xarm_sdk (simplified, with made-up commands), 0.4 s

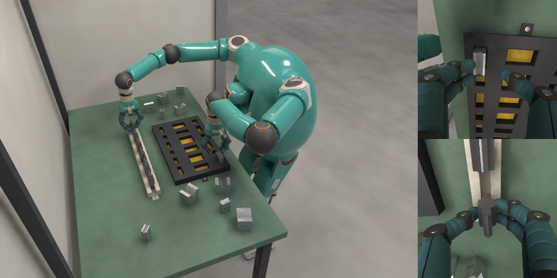R 585 -195 64, 1 0 -100, 100 -1 1, 18, tips 0 -18 145, 12 17 146, -12 17 147. L 302 140 91, -1 1 -100, 100 0 -1, 34, tips 0 27 145, 12 -24 146, -12 -25 146. Base. Camera 689 1041 926, -29 -73 -62, -93 37 -1
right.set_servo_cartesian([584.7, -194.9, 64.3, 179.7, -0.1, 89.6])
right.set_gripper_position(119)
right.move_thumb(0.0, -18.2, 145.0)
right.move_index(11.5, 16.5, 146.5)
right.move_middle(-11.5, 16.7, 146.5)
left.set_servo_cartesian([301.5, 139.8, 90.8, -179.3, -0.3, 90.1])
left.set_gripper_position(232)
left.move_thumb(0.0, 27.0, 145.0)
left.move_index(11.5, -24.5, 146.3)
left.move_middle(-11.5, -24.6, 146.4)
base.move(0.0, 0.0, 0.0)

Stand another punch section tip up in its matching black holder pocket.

right.set_servo_cartesian([572.5, -186.3, 134.4, 179.6, -0.2, 89.6])
right.set_gripper_position(18)
right.move_thumb(0.0, 13.2, 127.8)
right.move_index(11.5, -9.5, 134.6)
right.move_middle(-11.5, -7.4, 134.6)
left.set_servo_cartesian([394.8, 124.8, 114.2, -179.2, -0.3, 90.0])
left.set_gripper_position(242)
left.move_thumb(0.0, 28.0, 144.9)
left.move_index(11.5, -26.2, 146.3)
left.move_middle(-11.5, -25.3, 146.4)
base.move(-0.1, 0.1, 0.0)
